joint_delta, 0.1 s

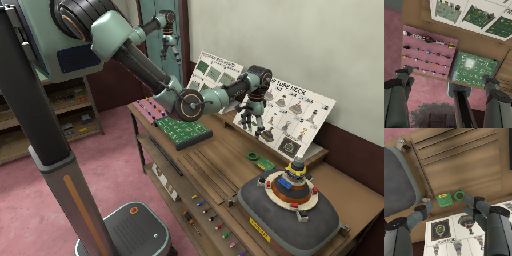R joints 25 24 70 22 -97 -72, 535 -415 224, 0 0 -100, 44 90 0, 57, tips 0 -38 145, 12 37 146, -12 37 146. L joints 53 0 54 0 -107 90, 654 244 359, 0 -1 -100, 0 -100 1, 126, tips 0 75 145, 12 -74 147, -12 -74 147. Torso joints 849. Base. Camera -155 -808 760, 56 62 -56, 72 -69 -4

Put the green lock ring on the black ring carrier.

R497500507500496503501t500500500i500500500m500500500 L498502506502497499500 B520457498
